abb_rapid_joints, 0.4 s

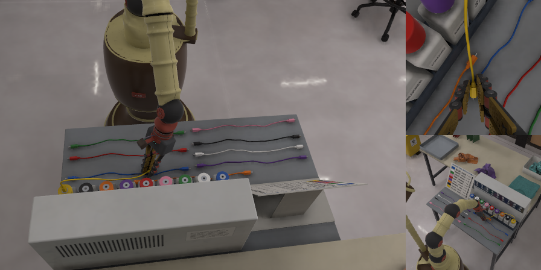R joints -20 6 59 74 -31 35 -94, 617 132 749, 26 -22 -94, -65 -76 0, 14. Torso joints 90. Base. Camera 1243 291 1904, -57 1 -82, -10 99 8
MoveAbsJ [-20.4,6.2,59.1,73.9,-31.0,34.7,-94.2], vmax, fine, tool0;
g_MoveTo 13.8;
Set_torso [89.7];
Set_base [0.0,0.0,0.0];

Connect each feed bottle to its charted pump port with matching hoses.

MoveAbsJ [-19.8,1.5,55.8,77.0,-26.5,39.6,-94.2], vmax, fine, tool0;
g_MoveTo 0.1;
Set_base [0.2,-0.2,0.0];
